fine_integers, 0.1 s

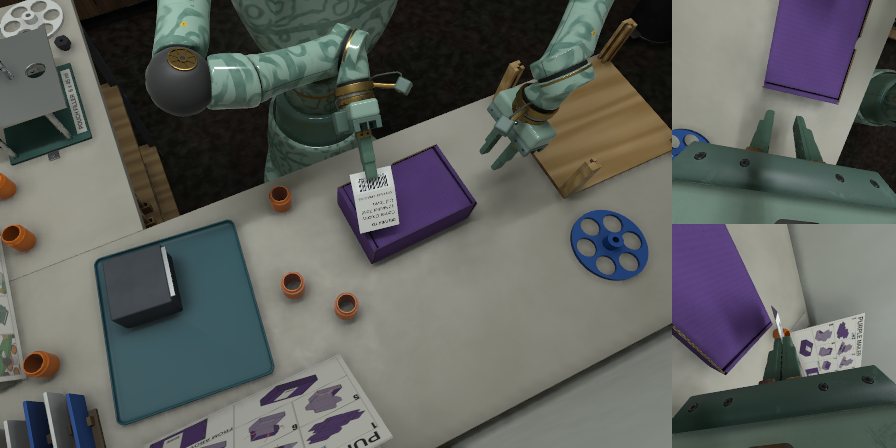R 502 -110 187, 82 -15 -55, 54 -10 83, 0. L 554 124 160, 1 -23 -97, -100 -3 0, 28. Camera 851 -346 907, -36 18 -92, 42 91 1
50221,-10990,18703,17423,14515,7802,0,55418,12430,15994,21324,-20680,2549,2772

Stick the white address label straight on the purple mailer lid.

50482,-6441,17334,16270,16022,8837,0,55414,12439,15991,21320,-20675,2554,2772
